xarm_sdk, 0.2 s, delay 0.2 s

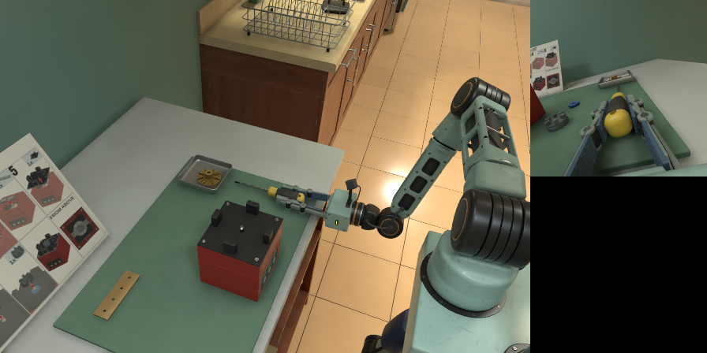R 443 -253 22, 100 1 -6, 1 -100 0, 31. Base. Camera 223 575 855, 24 -70 -67, -93 -36 5
arm.set_servo_cartesian([443.3, -252.7, 22.1, 175.0, -86.7, 5.3])
arm.set_gripper_position(193)
base.move(0.0, 0.0, 0.0)

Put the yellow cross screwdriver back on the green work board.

arm.set_servo_cartesian([443.3, -252.7, 23.1, 175.2, -86.8, 5.1])
arm.set_gripper_position(323)
